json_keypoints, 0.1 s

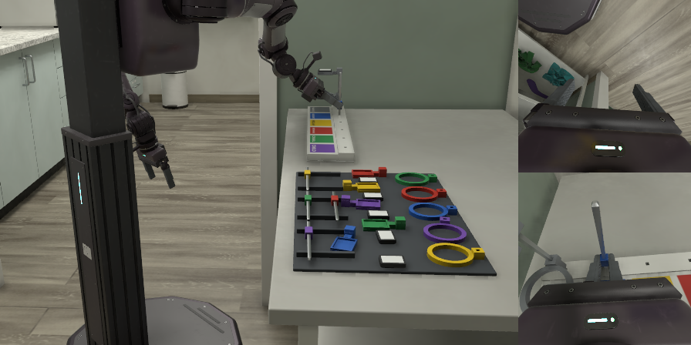R 657 -101 882, 58 -59 -57, -71 -70 0, 13. L 220 270 637, 30 0 -96, 0 100 0, 110. Base. Camera -733 -1353 1305, 61 72 -33, 76 -65 -1
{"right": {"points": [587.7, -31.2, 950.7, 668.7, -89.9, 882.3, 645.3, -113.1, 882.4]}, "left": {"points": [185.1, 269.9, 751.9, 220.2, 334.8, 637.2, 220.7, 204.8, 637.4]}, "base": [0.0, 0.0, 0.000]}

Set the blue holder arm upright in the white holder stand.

{"right": {"points": [587.1, -31.2, 943.7, 663.6, -94.3, 875.4, 649.2, -108.5, 875.4]}, "left": {"points": [185.0, 269.8, 751.9, 220.2, 334.7, 637.1, 220.7, 204.7, 637.4]}}
